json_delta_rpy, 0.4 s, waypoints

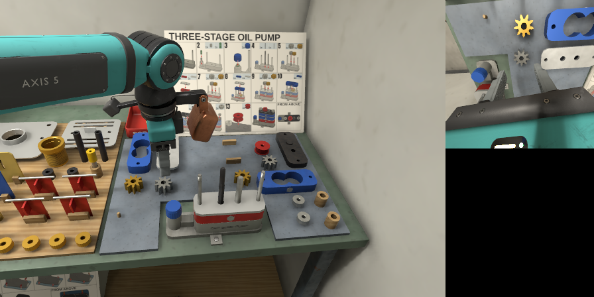R 590 77 94, 0 0 -100, 47 88 0, 55. Camera 337 -333 512, 57 53 -63, 71 -70 5

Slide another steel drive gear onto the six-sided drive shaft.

{"arm": {"position": {"x": -1.9, "y": 6.6, "z": -34.5}, "rotation": {"roll": 0.3, "pitch": -0.1, "yaw": 0.0}}}
